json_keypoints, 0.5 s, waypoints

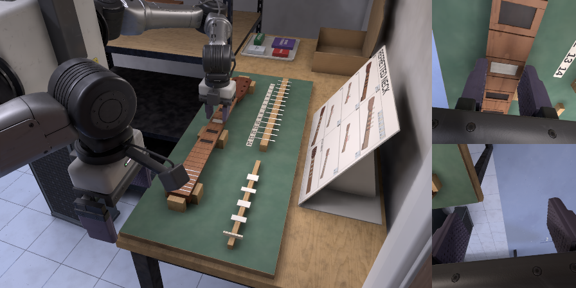R 380 -300 274, 0 0 -100, 0 -100 0, 94. L 365 230 89, 0 0 -100, 100 -2 0, 38. Base. Camera 606 -572 638, -23 75 -62, 96 29 -1
{"right": {"points": [380.0, -300.4, 394.2, 380.0, -243.4, 274.2, 380.0, -357.4, 274.2]}, "left": {"points": [364.6, 229.9, 208.5, 394.0, 229.4, 88.6, 335.9, 230.5, 88.5]}, "base": [0.0, 0.0, 0.000]}

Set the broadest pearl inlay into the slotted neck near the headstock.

{"right": {"points": [380.1, -300.5, 394.3, 380.1, -243.5, 274.3, 380.2, -357.5, 274.3]}, "left": {"points": [484.6, 58.8, 208.1, 518.7, 77.7, 89.8, 451.6, 79.4, 89.7]}, "base": [0.0, -0.2, 0.000]}
